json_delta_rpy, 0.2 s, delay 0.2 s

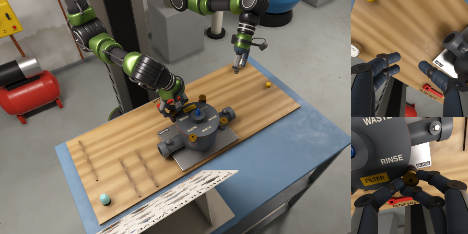R 518 -62 153, -1 0 -100, -14 -99 0, 4, tips 0 -16 144, 12 19 145, -12 -10 138. L 495 254 189, 1 0 -100, 53 -85 0, 30, tips 0 24 145, 12 -23 147, -12 -23 146. Base. Camera 1060 -339 903, -54 28 -79, 52 86 -5

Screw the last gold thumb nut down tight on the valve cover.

{"right": {"position": {"x": -0.4, "y": 0.9, "z": -0.6}, "rotation": {"roll": 0.1, "pitch": 0.4, "yaw": -0.2}, "grip": 0.00}}
